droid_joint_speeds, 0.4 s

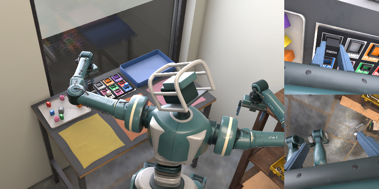R joints 94 79 -73 127 -77 105 -129, 327 -321 153, 0 0 -100, -1 -100 0, 110. L joints 82 90 -81 79 90 -90 43, 363 613 59, 0 -1 -100, 81 -59 1, 27. Torso joints 250. Base. Camera -1021 -112 1493, 69 19 -70, 30 -95 3

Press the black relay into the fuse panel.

[0.00, 0.00, 0.00, 0.00, 0.00, 0.00, 0.00, 0.00, -0.03, 0.00, -0.02, 0.00, 0.01, 0.04, 0.00, 1.00, 0.000, 0.000, 0.000, 0.000]
